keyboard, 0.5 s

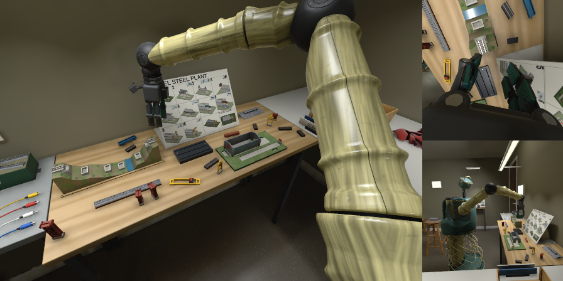R -214 393 657, -7 100 0, 6 1 100, 54. Base. Head -22 38. Camera 573, 0 61 79, 100 0 0

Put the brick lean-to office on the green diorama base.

> a70 f36 w26 i1 q15 l13
